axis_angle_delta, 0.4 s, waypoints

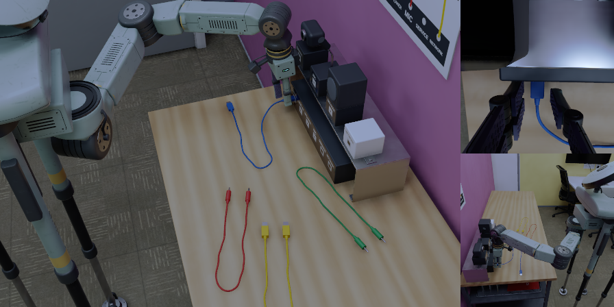R 757 139 49, 11 0 -99, 3 -100 0, 31. Base. Camera 388 -1043 1081, 12 69 -71, 97 -23 -6

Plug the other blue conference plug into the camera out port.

position: -3.5 0.7 3.4; rotation: 0.00 -0.01 1.00 17.0; gripper: 3.6
base: 0.0 0.0 0.0
